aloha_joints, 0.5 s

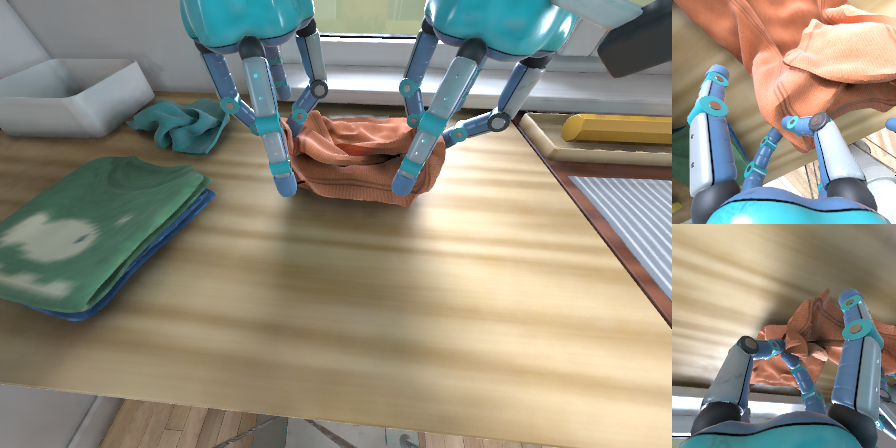R joints 74 42 -71 123 74 -86 36, 360 -91 129, 9 10 -99, 52 85 13, 0, tips 0 -7 120, 76 0 121, 0 5 118, -75 0 122. L joints 87 37 -82 115 -99 75 14, 372 50 129, 7 -10 -99, 13 -98 11, 0, tips 0 6 119, 76 0 122, 0 -8 121, -75 0 122. Torso joints 401. Base. Head 0 50. Camera 154 0 247, 64 0 -77, 0 -100 0
[1.511, 0.646, -1.440, 2.005, -1.730, 1.306, 0.249, 0.00, 0.000, 0.006, 0.119, 0.076, 0.000, 0.122, 0.000, -0.008, 0.121, -0.075, 0.000, 0.122, 1.290, 0.732, -1.239, 2.145, 1.298, -1.499, 0.632, 0.00, 0.000, -0.007, 0.120, 0.076, 0.000, 0.121, 0.000, 0.005, 0.118, -0.075, 0.000, 0.122, 0.401, 0.000, 0.000, 0.000, 0.002, 0.874]

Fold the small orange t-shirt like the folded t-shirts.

[1.444, 0.619, -1.493, 2.070, -1.805, 1.288, 0.337, 0.00, 0.000, -0.017, 0.101, 0.076, 0.000, 0.121, 0.000, 0.026, 0.087, -0.075, 0.000, 0.121, 1.219, 0.689, -1.303, 2.195, 1.218, -1.494, 0.731, 0.00, 0.000, 0.016, 0.101, 0.075, 0.000, 0.122, 0.000, -0.024, 0.090, -0.076, 0.000, 0.122, 0.401, 0.000, 0.000, 0.000, 0.002, 0.874]
